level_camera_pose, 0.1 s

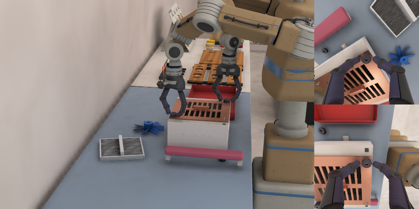R 279 654 1849, 0 100 0, 98 0 -21, 31, tips 0 -24 146, 0 23 147. L 62 655 1697, 0 100 0, -78 0 62, 30, tips 0 24 146, 0 -23 147. Base. Camera 1576, 0 35 94, 100 0 0
R570663712500600500598500479031t500500500i500500500 L515664674500600500422500562030t500500500i500500500 B500500500

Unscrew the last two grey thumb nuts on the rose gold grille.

R570664712500600500577500436030 L516663674500600500460500592031
